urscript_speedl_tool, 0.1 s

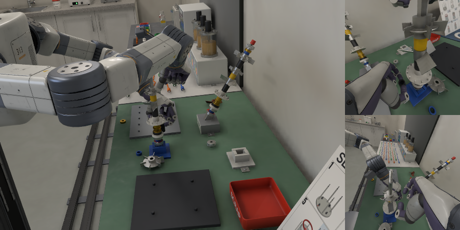R -61 371 968, -40 89 19, 40 -2 92, 14, tips 17 27 107, 17 68 108, 7 44 73, -10 40 64, -22 40 57. L -83 540 1032, -7 89 -45, -99 0 15, 7, tips 18 -31 106, 18 -62 108, 7 -45 62, -11 -43 56, -22 -42 51. Camera 612, -4 43 90, 100 9 0

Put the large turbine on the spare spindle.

speedl(in_tool([-0.091, -0.074, 0.095, -0.16, 0.01, 0.32]), a=5) # right
rq_move(217) # right
set_thumb([0.000, 0.000, 0.000]) # right
set_index([0.000, 0.000, 0.000]) # right
set_middle([0.000, 0.000, 0.000]) # right
set_ring([0.000, 0.000, 0.000]) # right
set_little([0.000, 0.000, 0.000]) # right
speedl(in_tool([0.040, 0.004, -0.203, -0.14, 0.00, 0.28]), a=5) # left
rq_move(255) # left
set_thumb([0.000, 0.000, 0.000]) # left
set_index([0.000, 0.000, 0.000]) # left
set_middle([0.000, 0.000, 0.000]) # left
set_ring([0.000, 0.000, 0.000]) # left
set_little([0.000, 0.000, 0.000]) # left
